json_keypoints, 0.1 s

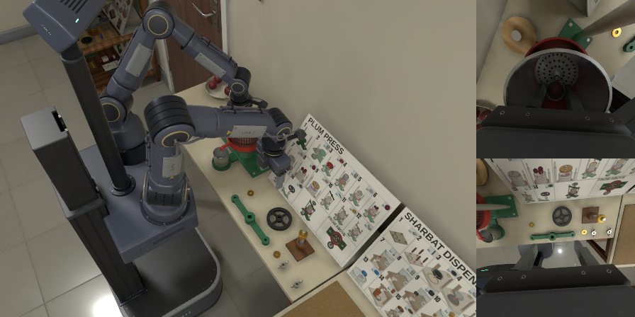R 359 -306 242, 0 0 -100, -1 -100 0, 74. L 441 4 133, 0 0 -100, -87 -49 0, 37. Base. Camera -111 -887 1236, 33 54 -78, 85 -53 -1
{"right": {"points": [359.1, -305.7, 361.8, 359.5, -258.5, 241.8, 358.8, -352.9, 241.8]}, "left": {"points": [441.2, 4.2, 253.0, 416.0, -10.1, 133.1, 465.8, 18.2, 132.9]}, "base": [0.0, 0.0, 0.000]}

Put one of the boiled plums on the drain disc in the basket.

{"right": {"points": [359.1, -305.5, 361.8, 359.5, -258.3, 241.9, 358.8, -352.6, 241.8]}, "left": {"points": [441.3, 3.9, 250.1, 413.6, -12.0, 130.2, 468.6, 19.3, 130.0]}, "base": [0.0, -0.1, 0.000]}
